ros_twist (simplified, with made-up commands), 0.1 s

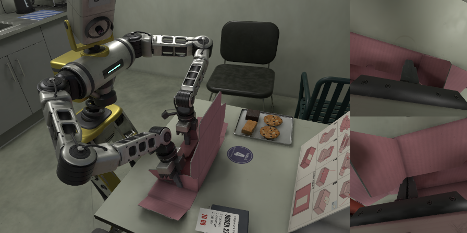R 425 -130 771, 30 1 -95, -3 100 0, 2. L 359 79 779, 2 0 -100, -9 100 0, 0. Base. Camera 737 -702 1521, -39 72 -58, 89 45 -6

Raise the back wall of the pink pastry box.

right_twist: {linear: {x: 0.001, y: 0.001, z: -0.027}, angular: {x: 0.00, y: 0.00, z: 0.00}}
right_gripper: {position: 0.000}
left_twist: {linear: {x: -0.010, y: 0.013, z: 0.152}, angular: {x: -0.01, y: 0.04, z: -0.26}}
left_gripper: {position: 0.000}
cmd_vel: {linear: {x: 0.000, y: 0.000}, angular: {z: 0.00}}
